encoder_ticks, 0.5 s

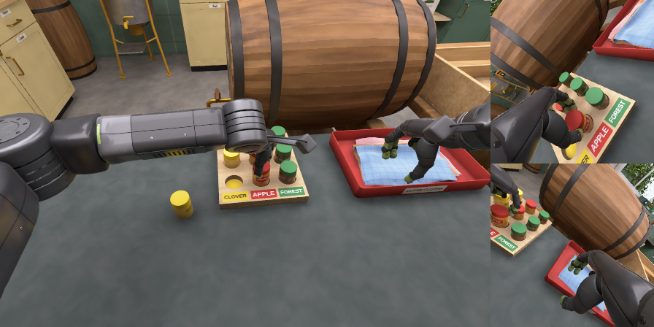R joints 89 83 -74 124 -107 69 -142, 435 -341 152, -1 0 -100, 100 9 -1, 52, tips 14 13 124, 24 79 125, 7 80 125, -10 41 66, -22 40 59. L joints 91 13 -90 95 52 -73 68, 513 -70 79, 0 0 -100, -94 34 0, 36, tips 15 -20 124, 23 -71 126, 6 -71 126, -10 -43 56, -22 -42 51. Torso joints 245. Base. Head -3 42. Camera 117 -7 513, 68 -4 -73, -5 -100 0
3062,2990,1204,3457,829,2836,437,52,14,13,124,24,79,125,7,80,125,-10,41,66,-22,40,59,3086,2198,1019,3133,2643,1216,2822,36,15,-20,124,23,-71,126,6,-71,126,-10,-43,56,-22,-42,51,245,0,0,2048,2014,2526

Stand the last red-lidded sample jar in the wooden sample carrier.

3062,2990,1204,3457,829,2836,437,52,15,13,124,24,80,125,7,80,125,-10,41,66,-21,39,59,3073,2198,1013,3131,2629,1223,2826,22,17,-42,119,22,-60,123,6,-61,122,-10,-44,55,-21,-42,51,245,0,0,2048,2014,2527
